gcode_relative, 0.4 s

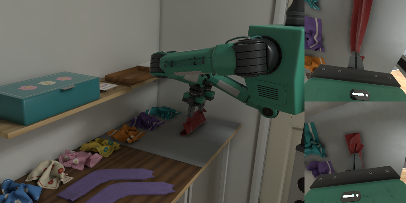R 632 -188 101, 15 5 -99, -94 -32 -15, 2. L 581 -42 105, 15 6 -99, -94 -31 -16, 2. Base. Camera -526 1200 689, 72 -63 -30, -65 -76 3

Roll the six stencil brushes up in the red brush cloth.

T1 G91 G1 X20.1 Y6.4 Z-5.9 A-0.7 B2.1 C0.0 S0.0
T2 G91 G1 X21.6 Y7.0 Z-6.8 A-0.8 B1.6 C0.0 S2.0
